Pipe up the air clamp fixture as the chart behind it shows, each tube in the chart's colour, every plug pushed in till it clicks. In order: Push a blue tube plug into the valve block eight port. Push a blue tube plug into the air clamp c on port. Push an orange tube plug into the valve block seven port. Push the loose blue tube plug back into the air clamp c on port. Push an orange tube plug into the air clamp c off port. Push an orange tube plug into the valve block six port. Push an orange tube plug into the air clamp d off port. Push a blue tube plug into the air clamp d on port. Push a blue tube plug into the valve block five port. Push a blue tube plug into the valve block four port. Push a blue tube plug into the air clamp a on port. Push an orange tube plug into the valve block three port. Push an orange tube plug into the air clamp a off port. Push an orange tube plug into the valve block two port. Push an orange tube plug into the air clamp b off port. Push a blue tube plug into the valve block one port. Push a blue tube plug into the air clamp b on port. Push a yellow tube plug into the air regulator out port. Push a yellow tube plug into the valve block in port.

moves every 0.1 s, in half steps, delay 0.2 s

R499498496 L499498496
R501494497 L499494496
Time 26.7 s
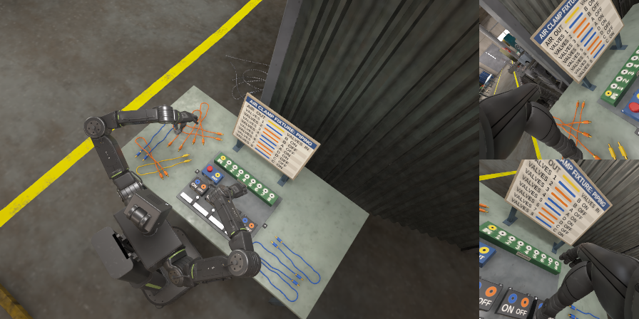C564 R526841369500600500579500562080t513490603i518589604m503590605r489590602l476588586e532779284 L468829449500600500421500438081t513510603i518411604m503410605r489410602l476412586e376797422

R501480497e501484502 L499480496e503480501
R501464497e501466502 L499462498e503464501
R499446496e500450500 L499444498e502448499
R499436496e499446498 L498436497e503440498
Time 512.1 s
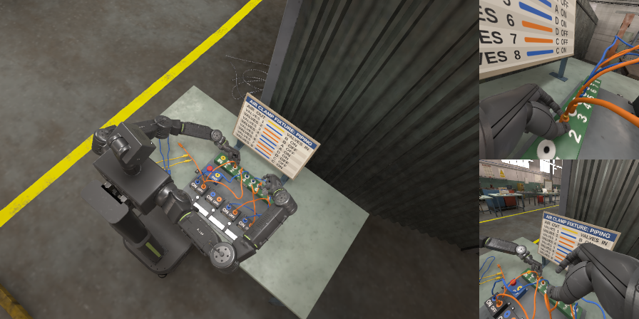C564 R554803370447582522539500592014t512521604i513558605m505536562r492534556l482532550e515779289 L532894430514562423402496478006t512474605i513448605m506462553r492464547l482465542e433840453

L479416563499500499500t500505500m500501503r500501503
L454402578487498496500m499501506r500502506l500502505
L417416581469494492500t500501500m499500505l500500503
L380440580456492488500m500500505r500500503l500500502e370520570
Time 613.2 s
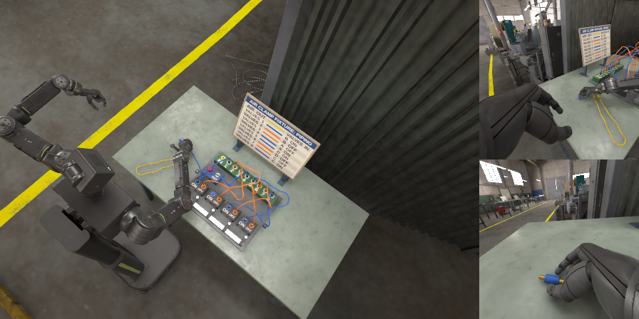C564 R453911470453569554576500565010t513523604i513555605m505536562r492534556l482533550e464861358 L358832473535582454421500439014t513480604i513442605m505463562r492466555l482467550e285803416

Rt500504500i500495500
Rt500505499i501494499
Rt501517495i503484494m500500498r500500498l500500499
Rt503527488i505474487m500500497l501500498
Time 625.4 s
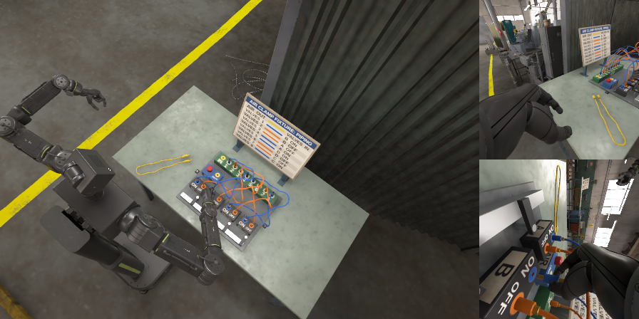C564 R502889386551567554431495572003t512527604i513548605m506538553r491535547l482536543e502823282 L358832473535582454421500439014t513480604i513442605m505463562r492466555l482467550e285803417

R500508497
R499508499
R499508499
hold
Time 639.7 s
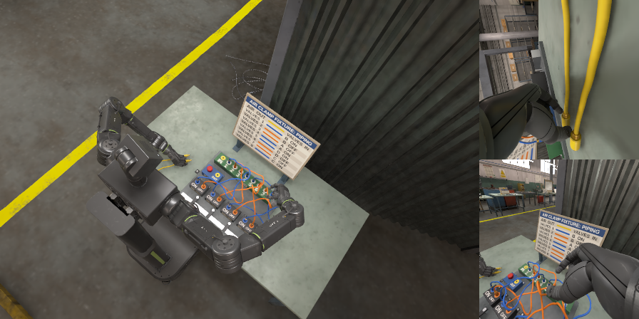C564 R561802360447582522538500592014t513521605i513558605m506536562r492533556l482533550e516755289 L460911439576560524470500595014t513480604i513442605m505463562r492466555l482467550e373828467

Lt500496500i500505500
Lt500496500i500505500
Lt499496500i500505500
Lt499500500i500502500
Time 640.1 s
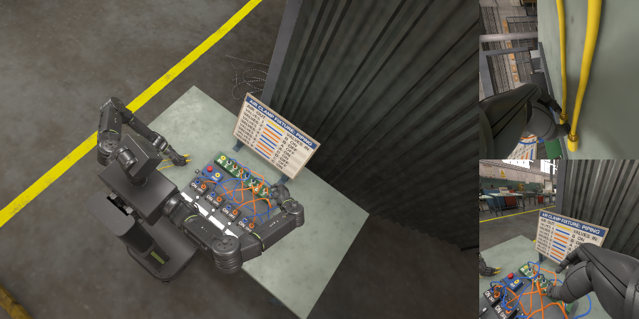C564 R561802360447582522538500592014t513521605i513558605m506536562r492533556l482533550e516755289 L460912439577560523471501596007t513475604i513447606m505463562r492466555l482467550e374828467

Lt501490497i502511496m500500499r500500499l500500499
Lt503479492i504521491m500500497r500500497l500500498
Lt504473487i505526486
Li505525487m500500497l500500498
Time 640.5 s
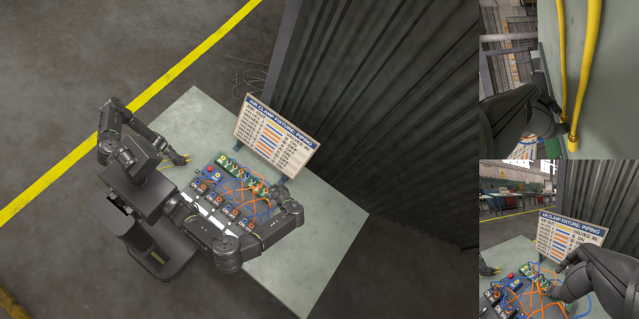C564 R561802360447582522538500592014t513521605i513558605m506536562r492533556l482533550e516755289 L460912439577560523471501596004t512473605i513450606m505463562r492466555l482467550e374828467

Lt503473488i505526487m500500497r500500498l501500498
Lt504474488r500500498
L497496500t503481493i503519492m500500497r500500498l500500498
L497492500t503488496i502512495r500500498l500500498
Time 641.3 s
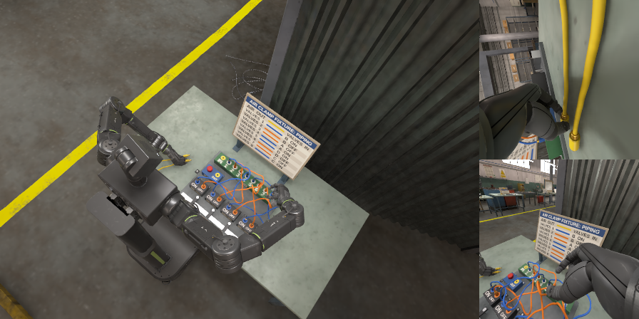C564 R561802360447582522538500592014t513521605i513558605m506536562r492533556l482533550e516755289 L460911439577560523471501596003t513472604i514450605m505463555r492466550l482467545e374828467

L499502499m500499499r500499499l500499499
L499506499t501491498i501510497
Lt500497499i500503499m500501500
Lt500501500i500499500m500501501r500501501l500501501
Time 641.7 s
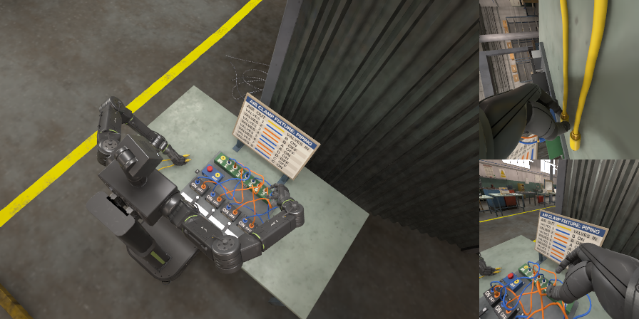C564 R561802360447582522538500592014t513521605i513558605m506536562r492533556l482533550e516755289 L460911439577560523471501596003t513472604i514450605m505463553r492465548l482465543e374828467

Li500499500
Lt500501500i500498500
Lt500502500i500498500
Lt500503500i500497500
Li500498500
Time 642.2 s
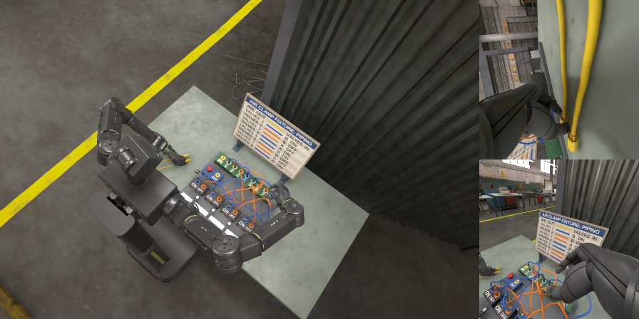C564 R561802360447582522538500592014t513521605i513558605m506536562r492533556l482533550e516755289 L460912439577560523471501596007t513475604i513447606m505463554r492466549l482466544e374828467

Lt500501500i500498500m500501502r500500502l501501502
Lm500502503l501502502
Lm500500506r500500504l501501504
L499498499l500500503
L499496499i499500500m500499503r500500503
Lm500500502l500500502
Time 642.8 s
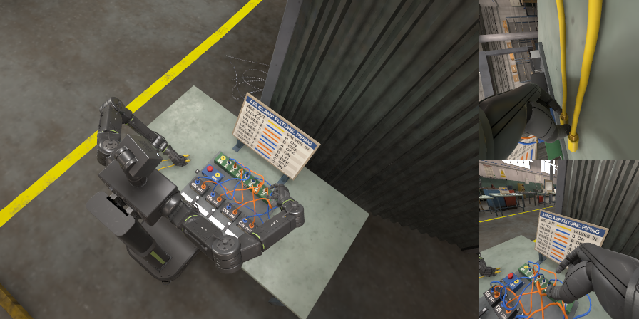C564 R561802360447582522538500592014t513521605i513558605m506536562r492533556l482533550e516755289 L460912439577560523471501596009t513477604i513445606m505465557r492466551l482468546e374828467

L497496500m500500502r500500502
hold
hold
hold
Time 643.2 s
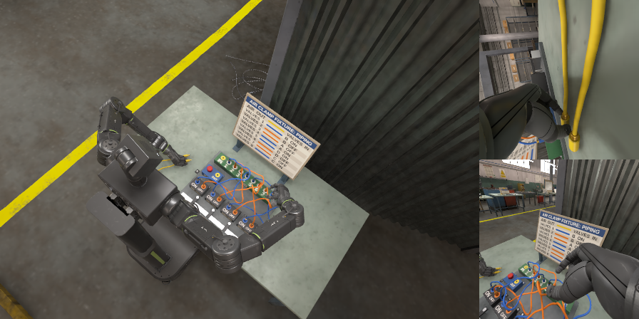C564 R561802360447582522538500592014t513521605i513558605m506536562r492533556l482533550e516755289 L460911439577560523471501596010t513477604i512444606m505464561r492466555l482467549e374828467

L497502500
L497504500t500498500i501504500
Lt500495500i501507500
L497502500
Lt500496500i501507500
Lt501495499i501507498
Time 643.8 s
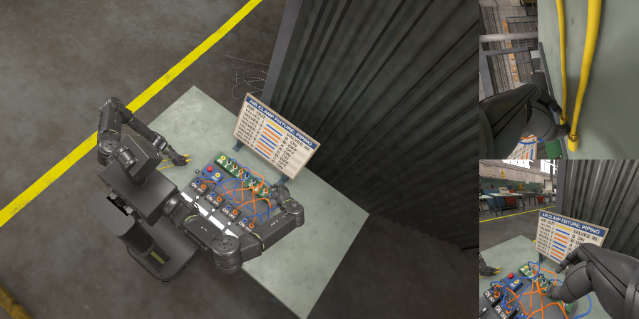C564 R561802360447582522538500592014t513521605i513558605m506536562r492533556l482533550e516755289 L460911439577560523471501596008t513476604i513446606m505464562r492466555l482467550e374828467

Lt502485494i503517492m500500498r500500498l500500499
Lt503475489i505525487m500500497l500500498
Lt503473487i505526486r500500497l501500498
Lt503473488m500500497l501499498
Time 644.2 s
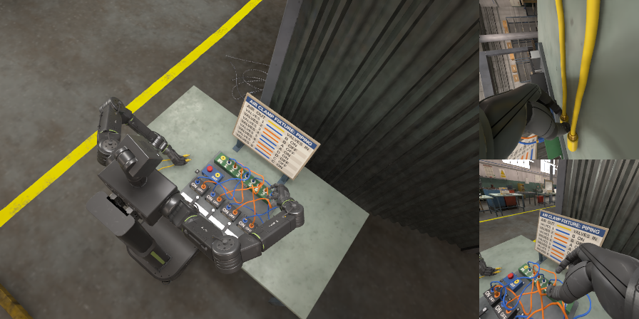C564 R561802360447582522538500592014t513521605i513558605m506536562r492533556l482533550e516755289 L460912439577560523471501596004t513474605i513450606m505464562r492466555l482467550e374828467

Lt503476490i504523489r500500498l501499498
Lt502484495i503515494m500500497r500500498l500500498
L499494499t502488496i502512496r500500498l500500498
L499492499m500500497r499500498l500500498
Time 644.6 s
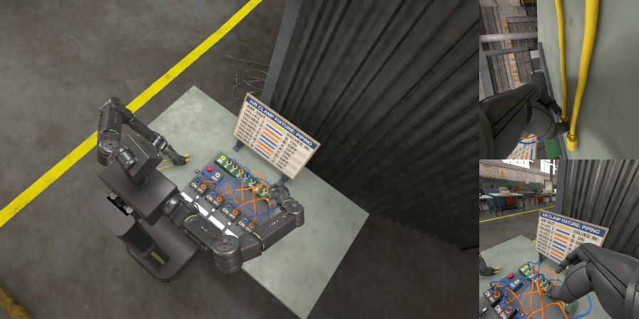C564 R561802360447582522538500592014t513521605i513558605m506536562r492533556l482533550e516755289 L460912440577560523471501596002t512473604i514452605m506464558r492466552l483467547e374828467

Lr499500498
Li501513495m500500498r500499498l500499498
hold
L497498500
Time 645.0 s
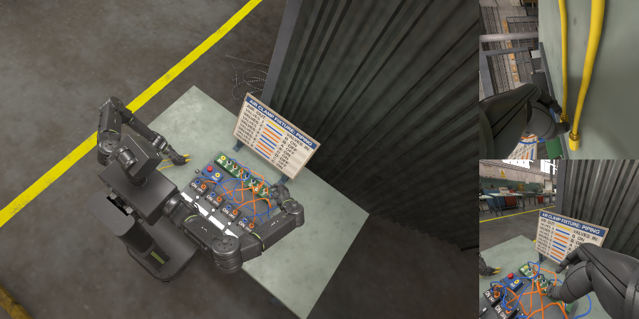C564 R561802360447582522538500592014t513521605i513558605m506536562r492533556l482533550e516755289 L460911439577560523471501596003t513473604i514450606m506464555r492466549l482467544e374828467

Lm500499499r500499499l500499499
hold
L499500499
L499504499
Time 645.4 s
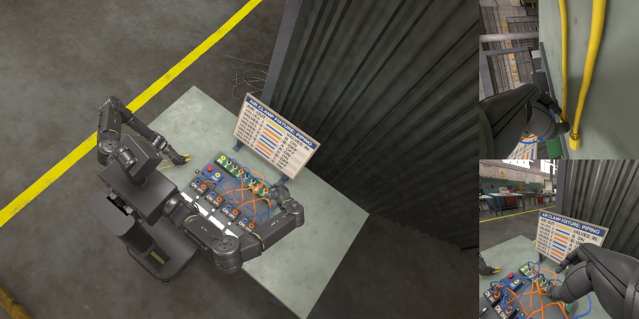C564 R561802360447582522538500592014t513521605i513558605m506536562r492533556l482533550e516755289 L460911440577560523471501596003t513473604i513451606m506463553r492465547l482465543e373828467

L499506499t501494498i501507498
Lt500499500i500501500
Lt500501500i500499500
Lt500501500i500498500
Lt500502500i500498500
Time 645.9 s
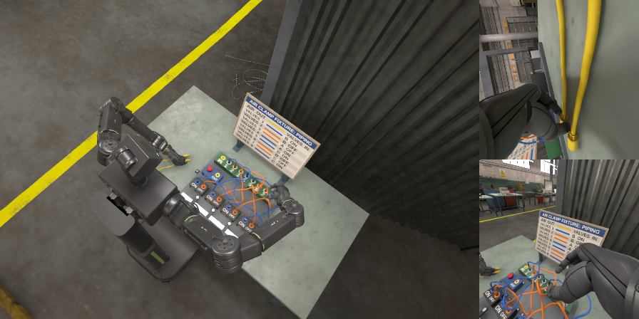C564 R561802360447582522538500592014t513521605i513558605m506536562r492533556l482533550e516755289 L460912439577560523471501596005t513474604i513450606m506463553r492464547l482465542e374828467

Lt500502500i500497500
Lt500503500
Lt500501500i500497500m500501504r500500502l500501503
hold
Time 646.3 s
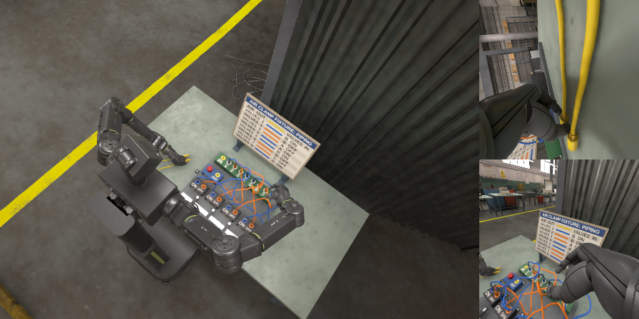C564 R561802360447582522538500592014t513521605i513558605m506536562r492533556l482533550e516755289 L460912439577560523471501596008t513476604i513448606m506463553r492464547l482465542e374828467

Lm500501502l500501502
L497498500m500500501r500501501
L497496500
Lr500501501
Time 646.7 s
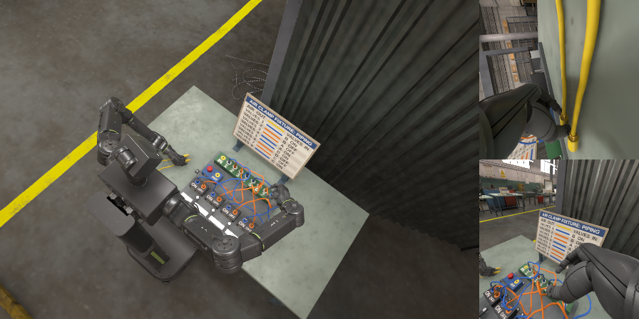C564 R561802360447582522538500592014t513521605i513558605m506536562r492533556l482533550e516755289 L460912439577560523471501596010t513477604i513445606m506464556r492465549l482466545e374828467

L499496499
Lm500500502r500500502l501501502
Lm500501503l501501503
Ll500501503
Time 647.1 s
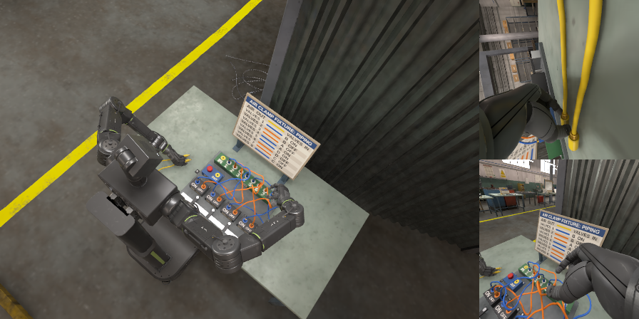C564 R561802360447582522538500592014t513521605i513558605m506536562r492533556l482533550e516755289 L460911440577560523471501596010t513477604i513445606m506464557r492466550l482466545e374828467

Lm500500502r500500502l500500502
Lm500500502
L497502500l500500501
Lt500498500i500505499m499499502r500501503l500500501
L497502500t500495500i500507499l500500501
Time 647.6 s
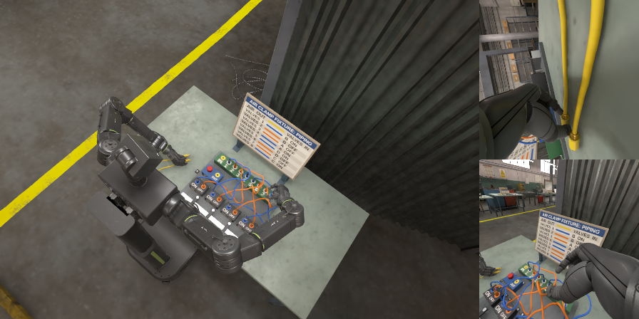C564 R561802360447582522538500592014t513521605i513558605m506536562r492533556l482533550e516755289 L460911439577560523471501596010t513477604i513445606m506464560r492466553l482467548e374828467

L497502500i500506500m500499501
Lt500496500i501504500
L497500500t501496499i501505499
Lt501487495i502514494m500500498r500500498l500500499
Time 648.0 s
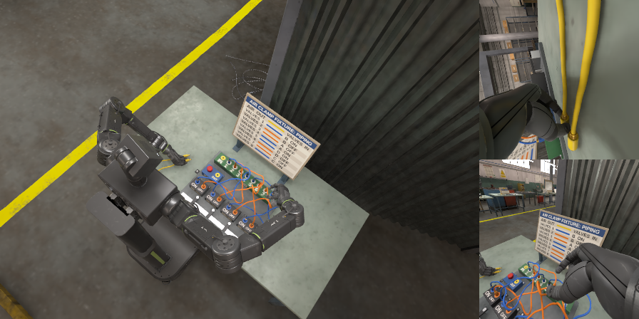C564 R561802360447582522538500592014t513521605i513558605m506536562r492533556l482533550e516755289 L460911440577560523471501596005t513474605i513449606m505464562r492467556l482467550e374828467

L497500500t503479491i504522489m500500497l501500498
Lt503476490i505523488r500500497
Lt504475489i505524488m500500497l501500498
Lt504474488i505525487r500500497l500500498
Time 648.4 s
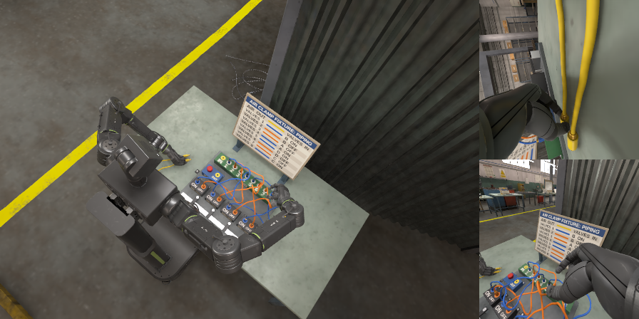C564 R561802360447582522538500592014t513521605i513558605m506536562r492533556l482533550e516755289 L460911440577560523471501596002t512472604i513451605m505463561r492467554l482467549e374828467

Lm500500497l500500498
L497496500r500500498l500500498
L497492500t504475489m500500497r499500498
Lr499500498l500499498
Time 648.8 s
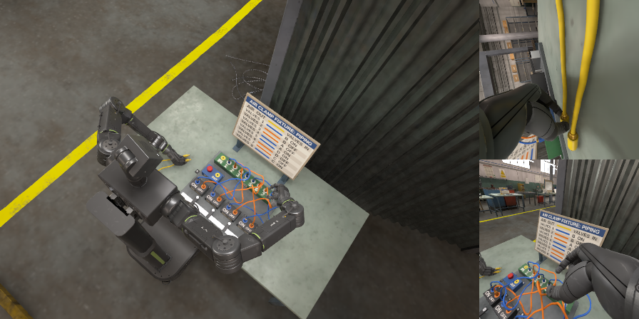C564 R561802360447582522538500592014t513521605i513558605m506536562r492533556l482533550e516755289 L460911440577560523471501596002t512472604i513451605m505463558r492467552l482467547e374828467

hold
Lm500500498r500499498
hold
hold
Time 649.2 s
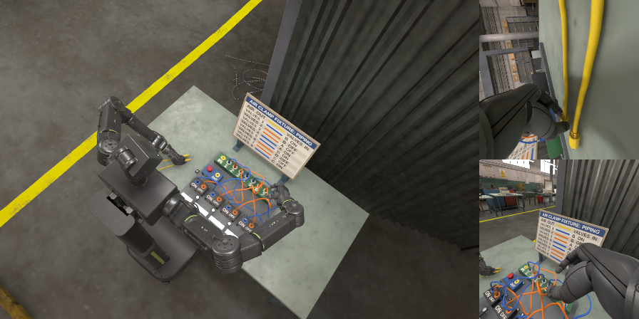C564 R561802360447582522538500592014t513521605i513558605m506536562r492533556l482533550e516755289 L460911440577560523471501596002t512472604i514451605m506463554r492467549l482466544e373827467

L500472497499494504500
L501442499496488510500
L507400498490476519500
L511368500484466529500
L514358497479458536500e447466491
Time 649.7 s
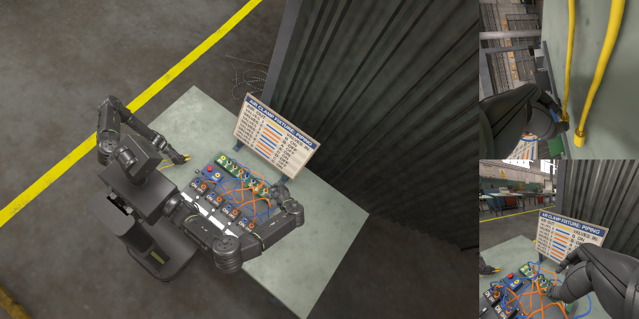C564 R561802360447582522538500592014t513521605i513558605m506536562r492533556l482533550e516755289 L460907440575562524468501595002t512472604i514451605m506463553r492466548l482466544e371826467

L515364495474458539500e472474495
L523386494471460539500e503480506
L527408492468462539500e537476516
L535432489465464539500
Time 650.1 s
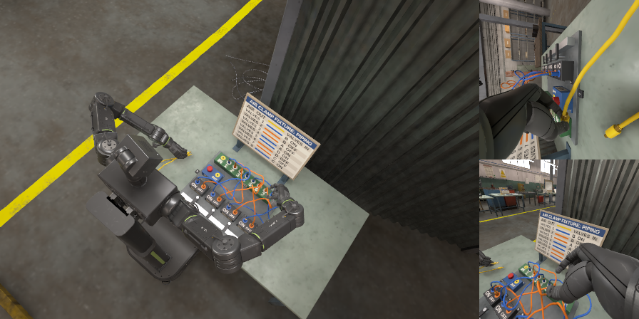C564 R561802360447582522538500592014t513521605i513558605m506536562r492533556l482533550e516755289 L462886440556577531449502586002t512472604i514452605m506463553r492466548l482466544e363819467

L539450488461466538500
L542464488457470536500t505475489m500499499r500499499l500499499
L542474488455472535500
L544476489455472532500
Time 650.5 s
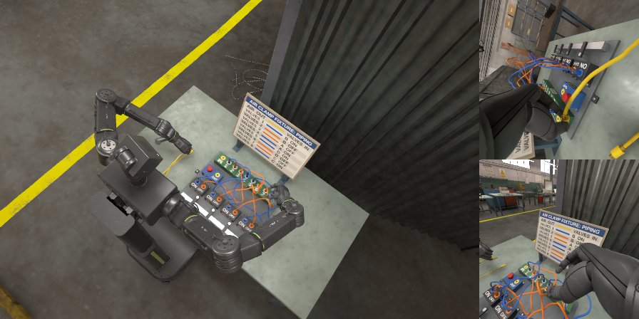C564 R561803360447582522538500592014t513521605i513558605m506536562r492533556l482533550e516755289 L467874439530592524431504572002t512472604i514452605m506463553r492466548l482466544e370816470

L544478489452472529500
L544478489452472526500
L544482489451472525500r500499500
L546488486451472522500
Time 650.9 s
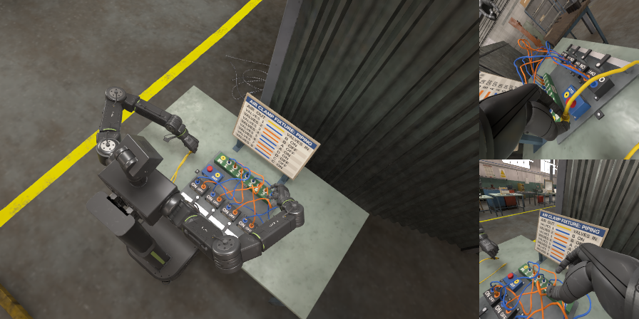C564 R561802360447582522538500592014t513521605i513558605m506536562r492533556l482533550e516755289 L472870436511599505420506560002t513472604i514452605m506462552r492465547l482465543e382814472

L551498482451470522500e555518498
L560514472454466522500
L570532462457462522500
L585554449461458523500
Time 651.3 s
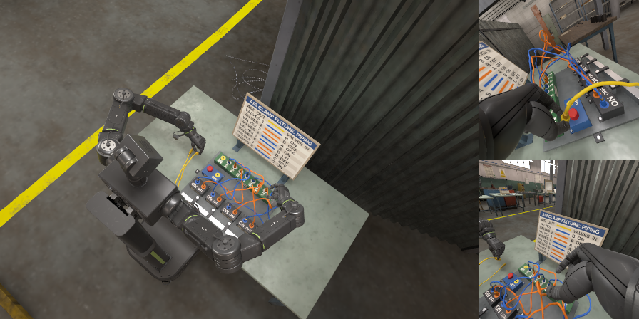C564 R561802360447582522538500592014t513521605i513558605m506536562r492533556l482533550e516755289 L481868433497597474410508542002t513472604i514452605m506462552r492464547l482465543e391817472

L594570440465456522500
L589578439472462515500e590548467
L577574446477470506500
L557562461486482497500
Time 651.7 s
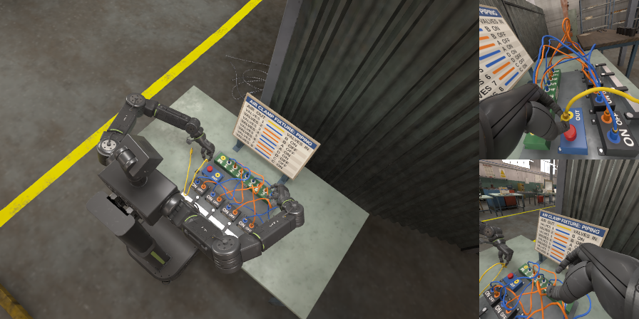C564 R561802360447582522538500592014t513521605i513558605m506536562r492533556l482533550e516755289 L492873426492588453403504523002t513472604i514452605m506462552r492464547l482465543e404823470

L542550474493490493500
L522532485
L510516493500498494500
hold
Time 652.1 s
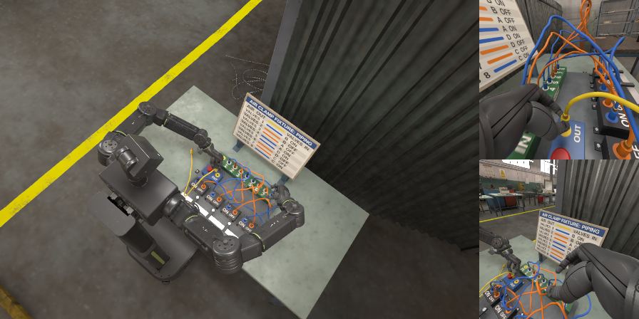C564 R562803360447582522538500592014t513521605i513558605m506536562r492533556l482533550e515755289 L506886417497581441400501507002t513472604i514452605m506462552r492464547l482465543e415831464

hold
hold
hold
hold
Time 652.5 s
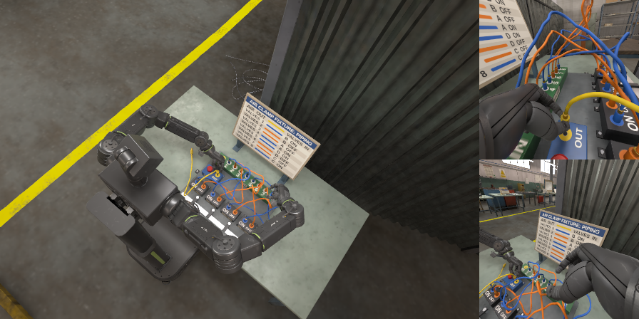C564 R561802360447582522538500592014t513521605i513558605m506536562r492533556l482533550e515755289 L508888416499580441400504506002t513472604i514452605m506462552r492464547l482465543e416833463

hold
L494498500
hold
hold
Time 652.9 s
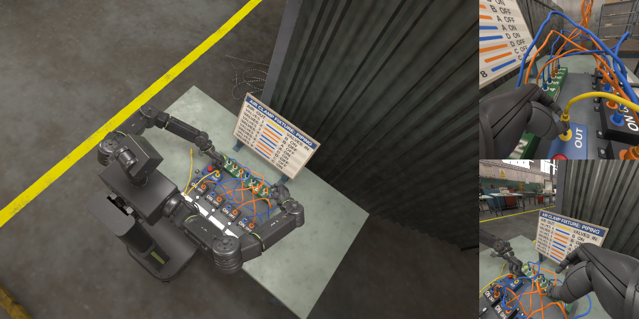C564 R562802360447582522538500592014t513521605i513558605m506536562r492533556l482533550e515755289 L508888416500581441400504506002t513472604i514452605m506462552r492464547l482465543e415833463

hold
hold
hold
hold
hold
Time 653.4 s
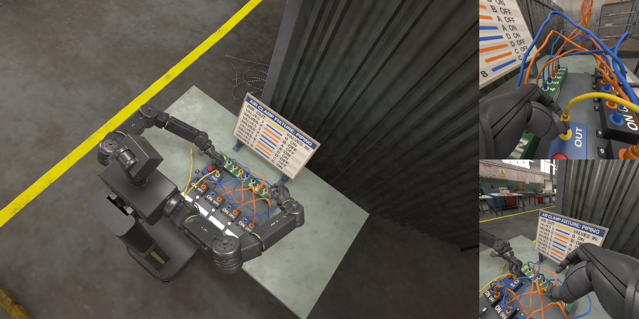C564 R561802360447582522538500592014t513521605i513558605m506536562r492533556l482533550e515755289 L508888416500581441400504506002t513472604i514452605m506462552r492464547l482465543e415833463

hold
hold
hold
hold
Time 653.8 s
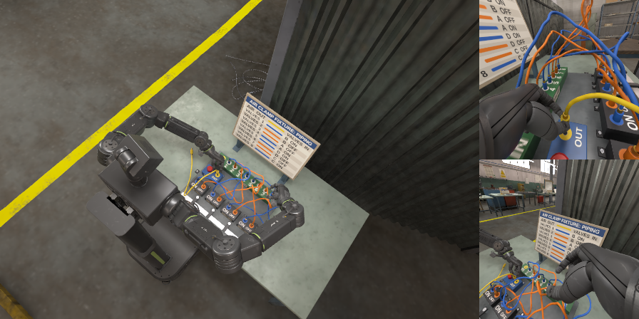C564 R562802360447582522538500592014t513521605i513558605m506536562r492533556l482533550e515755289 L508888416500581441400504506002t513472604i514452605m506462552r492464547l482465543e415833463

hold
hold
hold
hold
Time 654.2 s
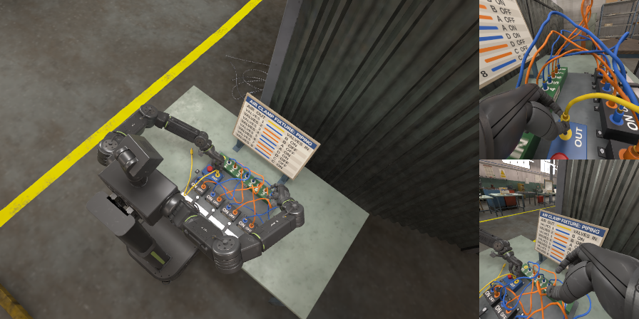C564 R562802360447582522538500592014t513521605i513558605m506536562r492533556l482533550e515755289 L508888416500581441400504506002t513472604i514452605m506462552r492464547l482465543e415833463

hold
hold
hold
hold
hold
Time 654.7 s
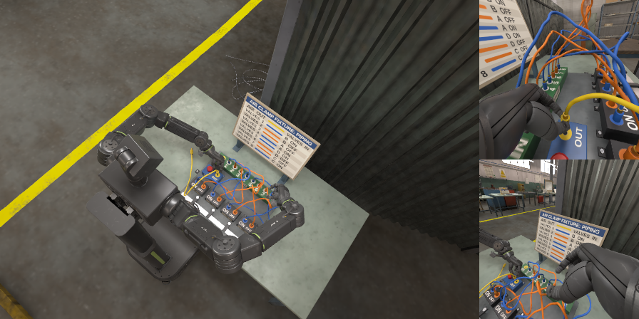C564 R562802360447582522538500592014t513521605i513558605m506536562r492533556l482533550e515755289 L508888416500581441400504506002t513472604i514452605m506462552r492464547l482465543e415833463

hold
Lt506474488
hold
hold
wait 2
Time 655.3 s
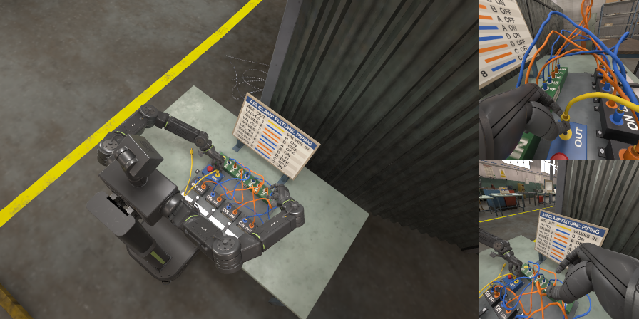C564 R561802360447582522538500592014t513521605i513558605m506536562r492533556l482533550e515755289 L508888416500581441400504506002t514472604i514452605m506462552r492464547l482465543e415833463

hold
hold
Lt503474488
hold
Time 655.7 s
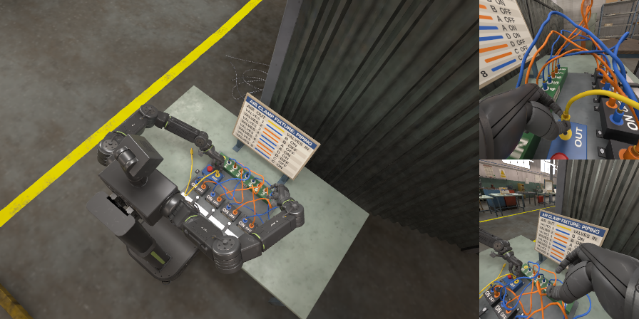C564 R561802360447582522538500592014t513521605i513558605m506536562r492533556l482533550e515755289 L508888416500581441400504506002t515472604i514452605m506462552r492464547l482465543e415833463

hold
hold
hold
hold
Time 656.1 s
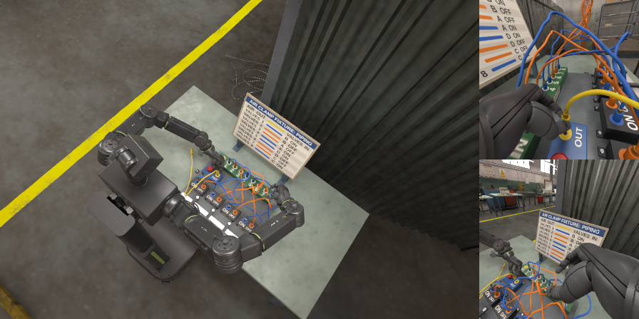C564 R561802360447582522538500592014t513521605i513558605m506536562r492533556l482533550e515755289 L508888416500581441400504506002t515472604i514452605m506462552r492464547l482465543e415833463

hold
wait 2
Lt502474489
hold
hold
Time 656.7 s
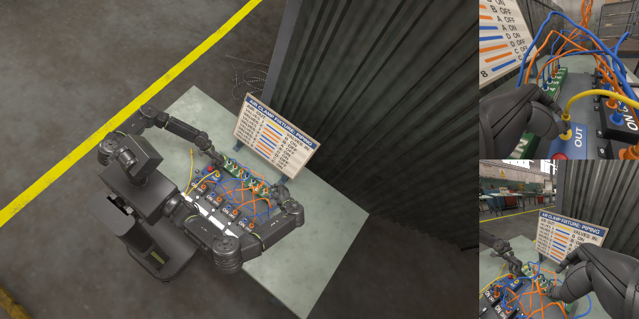C564 R561802360447582522538500592014t513521605i513558605m506536562r492533556l482533550e515755289 L508888416500581441400504506002t515472604i514452605m506462552r492464547l482465543e415833463

hold
hold
hold
hold
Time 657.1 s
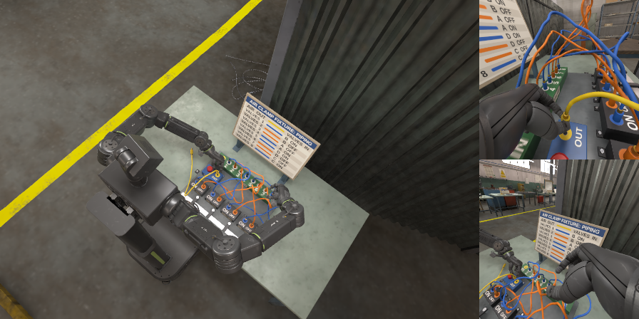C564 R561802360447582522538500592014t513521605i513558605m506536562r492533556l482533550e515755289 L508888416500581441400504506002t513472604i514452605m506462552r492464547l482465543e415833463

hold
hold
hold
hold
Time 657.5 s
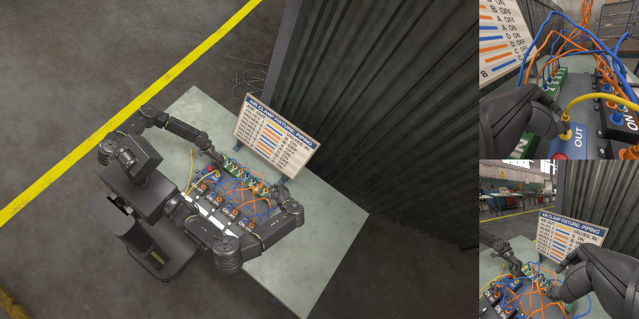C564 R562802360447582522538500592014t513521605i513558605m506536562r492533556l482533550e515755289 L508888416500581441400504506002t513472604i514452605m506462552r492464547l482465543e415833463

hold
hold
hold
hold
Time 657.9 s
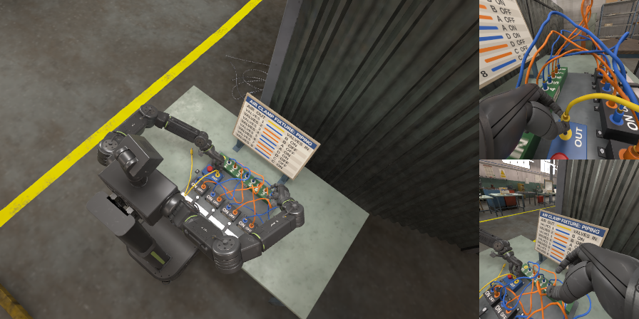C564 R562802360447582522538500592014t513521605i513558605m506536562r492533556l482533550e515755289 L508888416500581441400504506002t513472604i514452605m506462552r492464547l482465543e415833463

hold
hold
hold
hold
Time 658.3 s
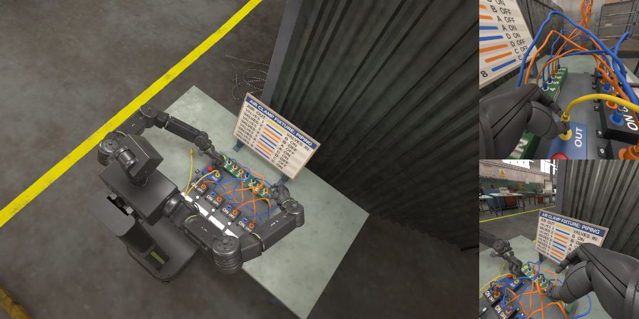C564 R562802360447582522538500592014t513521605i513558605m506536562r492533556l482533550e515755289 L508888416500581441400504506002t512472604i514452605m506462552r492464547l482465543e415833463

hold
hold
Lt506474488
hold
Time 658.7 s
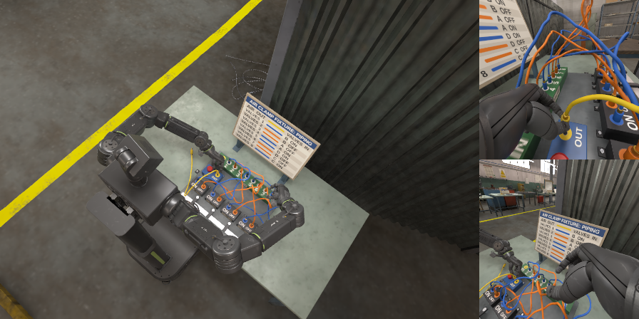C564 R562802360447582522538500592014t513521605i513558605m506536562r492533556l482533550e515755289 L508888416500581441400504506002t512472604i514452605m506462552r492464547l482465543e415833463

hold
hold
hold
hold
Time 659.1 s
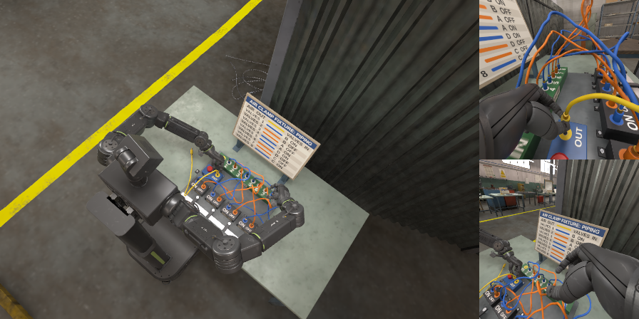C564 R561802360447582522538500592014t513521605i513558605m506536562r492533556l482533550e515755289 L508888416500581441400504506002t513472604i514452605m506462552r492464547l482465543e415833463

hold
hold
hold
hold
